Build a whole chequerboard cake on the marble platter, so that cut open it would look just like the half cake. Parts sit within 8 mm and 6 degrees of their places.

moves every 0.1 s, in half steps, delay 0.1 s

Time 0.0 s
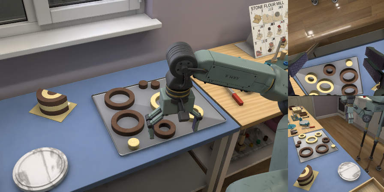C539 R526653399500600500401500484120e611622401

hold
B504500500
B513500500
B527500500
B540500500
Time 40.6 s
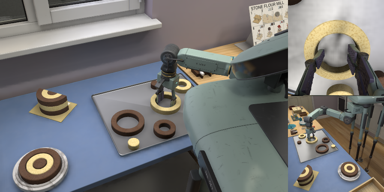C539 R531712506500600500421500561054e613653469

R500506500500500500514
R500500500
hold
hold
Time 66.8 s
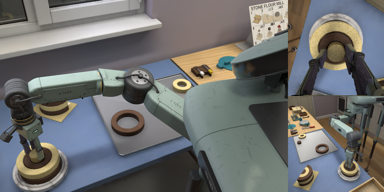C539 R413692411500600500421500561044e499641439

R500518500
R500514500
hold
hold
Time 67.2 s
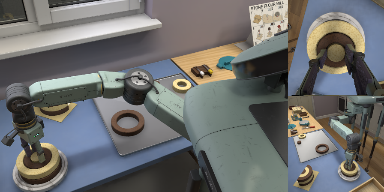C539 R413696411500600500421500561044e499643439

hold
R500500500500500500511
hold
hold
hold
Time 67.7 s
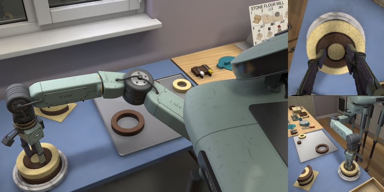C539 R413696411500600500421500561050e499643439

hold
hold
R506486506
R519472515
R542472536
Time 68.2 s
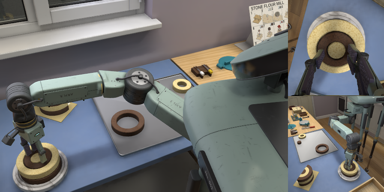C539 R414694412500600500421500561055e499642440

R565482555
R581494568
R589500574
R591506574
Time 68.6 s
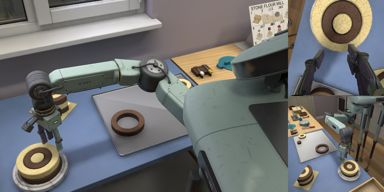C539 R428691423499600501421499561055e511638452

R591508574
R591508574
R587508574
R590510576
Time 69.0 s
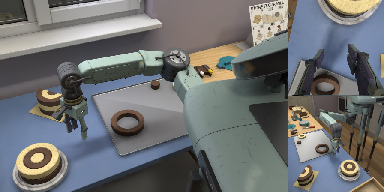C539 R447692438499600501421499561055e530637466

R592512576
R592510576
R592510576
R587512574
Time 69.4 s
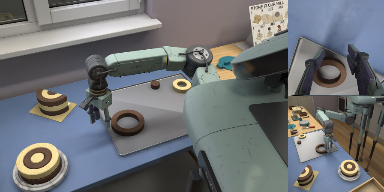C539 R466694454499600500421499561055e552638474

R587514574
R579520566
R573526559
R548526538
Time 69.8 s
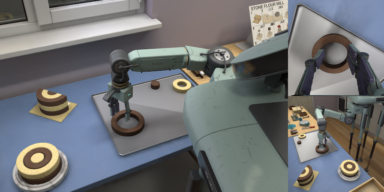C539 R483698468499600500421499561055e572641477

R527524523
R508516508
hold
hold
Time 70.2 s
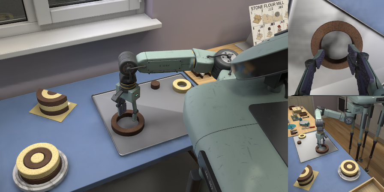C539 R489702472500600500421500561055e579644477

hold
R498512500
R498528500
R500542500
R500548500
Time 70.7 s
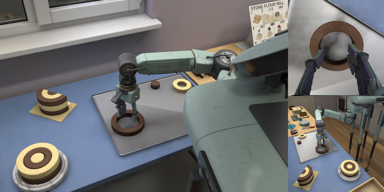C539 R488704472500600500421500561055e579645478

R500540500
R500526500
R500512500
R500504500500500500514
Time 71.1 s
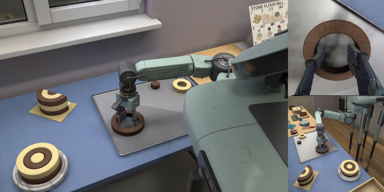C539 R489713472500600500421500561055e579649479

hold
hold
hold
hold
